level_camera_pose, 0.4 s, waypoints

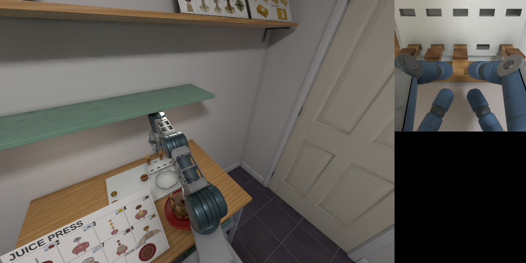R -264 639 760, -8 99 13, -97 -11 20, 34, tips 0 -27 157, 27 0 158, 0 26 158, -26 0 158. Base. Camera 781, 0 55 83, 100 0 0
R434660440492599513403489520034t500500500i500500500m500500500r500500500 B500500500

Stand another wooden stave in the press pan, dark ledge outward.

R434666440t500499500m500501500
